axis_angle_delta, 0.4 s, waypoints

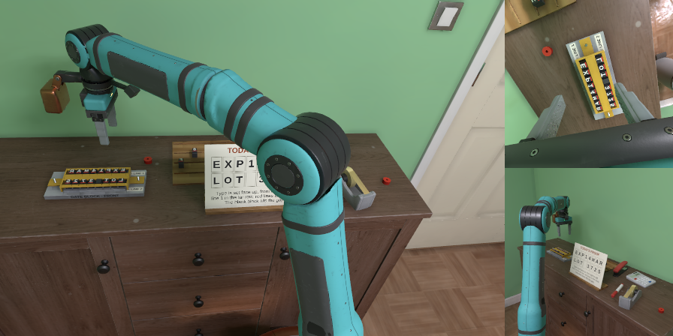R 535 578 183, 0 0 -100, -100 -1 0, 73. Camera -249 284 745, 76 -9 -64, -4 -99 9

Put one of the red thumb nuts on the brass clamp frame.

position: 4.4 -16.3 6.8; rotation: 0.02 -0.02 -1.00 14.6; gripper: 4.0
